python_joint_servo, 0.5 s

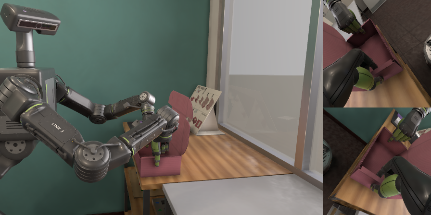R joints 52 33 -43 87 85 -86 -51, 492 -128 58, 0 0 -100, 0 100 0, 1, tips 15 35 124, 16 57 126, 6 45 63, -10 43 55, -22 42 50. L joints 50 27 -39 87 79 -89 -49, 491 105 56, 0 1 -100, 0 100 1, 1, tips 15 -35 124, 16 -57 126, 7 -45 63, -10 -42 56, -22 -41 51. Torso joints 350. Base. Camera 303 -1099 444, 20 96 -17, 98 -20 2
right.servo_j([0.909, 0.568, -0.749, 1.515, 1.479, -1.503, -0.895])
right.gripper.move(0.001)
right.move_thumb(0.015, 0.035, 0.124)
right.move_index(0.016, 0.057, 0.126)
right.move_middle(0.006, 0.045, 0.063)
right.move_ring(-0.010, 0.043, 0.055)
right.move_little(-0.022, 0.042, 0.050)
left.servo_j([0.867, 0.478, -0.676, 1.520, 1.380, -1.555, -0.859])
left.gripper.move(0.001)
left.move_thumb(0.015, -0.035, 0.124)
left.move_index(0.016, -0.057, 0.126)
left.move_middle(0.007, -0.045, 0.063)
left.move_ring(-0.010, -0.042, 0.056)
left.move_little(-0.022, -0.041, 0.051)
torso.move(0.350)
base.move(0.000, 0.000, 0.000)

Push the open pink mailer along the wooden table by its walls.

right.servo_j([0.995, 0.482, -0.763, 1.293, 1.460, -1.511, -1.003])
right.gripper.move(0.000)
right.move_thumb(0.016, 0.050, 0.119)
right.move_index(0.018, 0.043, 0.120)
right.move_middle(0.006, 0.045, 0.062)
right.move_ring(-0.010, 0.044, 0.055)
right.move_little(-0.021, 0.042, 0.050)
left.servo_j([0.965, 0.399, -0.691, 1.283, 1.369, -1.555, -0.980])
left.gripper.move(0.000)
left.move_thumb(0.017, -0.050, 0.119)
left.move_index(0.019, -0.043, 0.120)
left.move_ring(-0.010, -0.043, 0.056)
left.move_little(-0.021, -0.041, 0.051)
